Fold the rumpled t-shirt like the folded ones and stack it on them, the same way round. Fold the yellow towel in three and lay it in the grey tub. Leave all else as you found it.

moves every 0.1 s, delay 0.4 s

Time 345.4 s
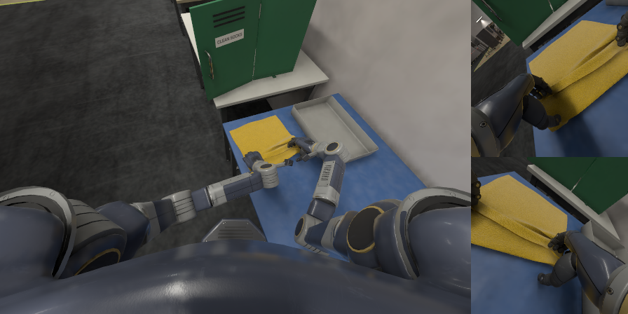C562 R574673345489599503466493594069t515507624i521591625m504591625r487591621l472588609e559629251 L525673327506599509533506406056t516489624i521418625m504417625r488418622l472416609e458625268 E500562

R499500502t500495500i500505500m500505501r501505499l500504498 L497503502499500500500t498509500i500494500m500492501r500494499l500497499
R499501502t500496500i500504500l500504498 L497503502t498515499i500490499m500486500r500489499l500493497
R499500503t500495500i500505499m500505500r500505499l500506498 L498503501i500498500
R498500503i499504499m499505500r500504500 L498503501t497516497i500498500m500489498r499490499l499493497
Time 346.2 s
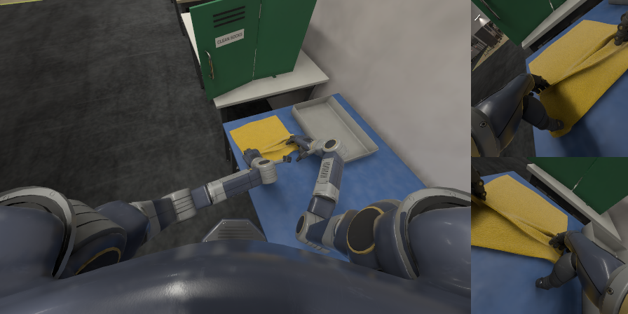C562 R573673348489599502466494594089t515496624i521600625m505599625r488601621l472598606e560629253 L525673330507600507534505406090t517505624i521402625m504398625r488398621l473406607e458624269 E500562

R498500503t500496499i501503498m498507499r499504500l499505497 L498501502500500500500t496503498i500498500m500498500l500497498
R498500503m499507499r499505500l500504498 L498500502i500497499m500497500r500498500l500495497
R498501502i501505498m499506499 L498500502t498497501
L498500501t499494502
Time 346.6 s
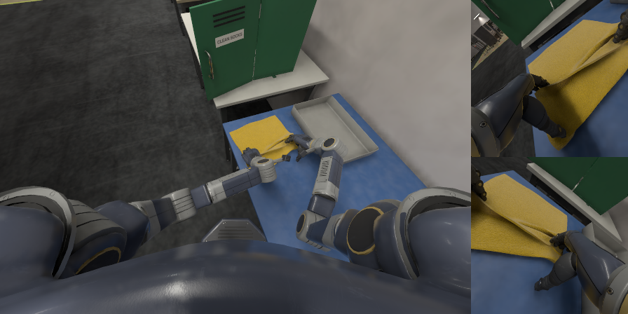C562 R573673348490600501466495594096t515492624i520606624m504604625r488604622l473599605e561629254 L524673331507600507534504406096t516516621i521398625m504397625r487396621l472400605e457624269 E500562

Rm500501500 Lt499492503
Rr500499500 Lt499491503
Rm500499500 Lt500492503
Rm500498500 Lt500492502
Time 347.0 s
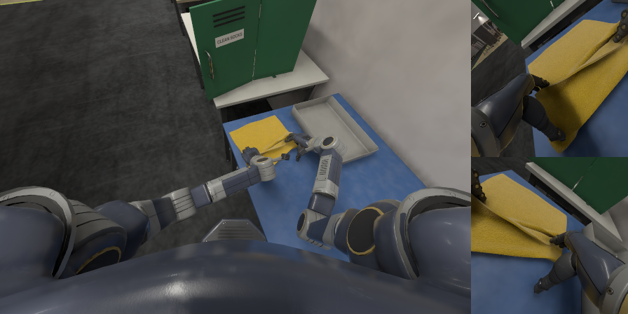C562 R573673350490599501467496594096t515488623i521605624m503610625r487609622l472604602e561629254 L524673332507600507534504406096t514517620i521396625m504394625r487394621l473399604e457624269 E500562

Rr500499500 Lt500492502
Rm500497501r500498500 Lt500494501
Rm500497501 Lt500497500
Rm500496501 Lt500499500
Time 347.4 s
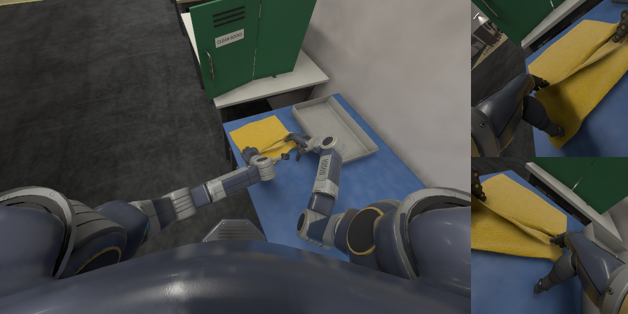C562 R573673350490599501467496594096t515488623i521606624m504610625r488608622l472604602e561629254 L523673332507600507534504406096t514510623i521396625m504394625r487393621l473398604e457624270 E500562

Ri500503499m500496501 Lt500501499
Rm500496501r499499500
Rm500496501 Lt501500500
R500500499
Ri500499500m501496501
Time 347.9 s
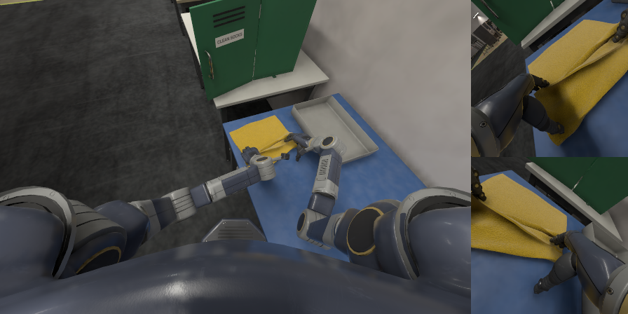C562 R573673350490599501467496594096t515488623i521606624m504608625r488607621l472604602e561629254 L523673332507600506534504406096t515508623i521396625m504394625r487393621l473398604e457624269 E500562

hold
Ri500498501
hold
Rm500497500
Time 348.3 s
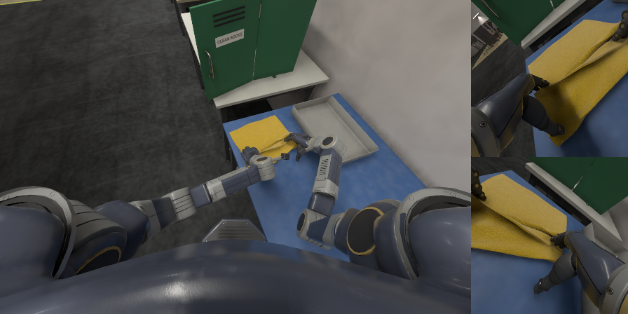C562 R573673350490599501467496594096t515488623i521608623m504607625r487606621l472604602e561629254 L523673332507600507534504406096t515509623i521396625m504394625r487393621l473398604e457624269 E500562

Rr500500501
Ri500499500m500497500 L500501499500500500500l499498499
hold
Ri500499500r501501500
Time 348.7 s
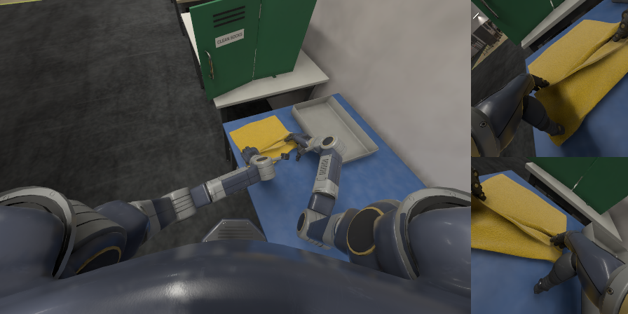C562 R573673350490599501467495594096t515488623i521606624m504606625r487606621l472604602e561629254 L523673332507600506534504406096t515509623i521396625m504394625r487393621l473398603e457624269 E500562

hold
hold
Rr500501499 Lt501499500
Rm500498500
hold
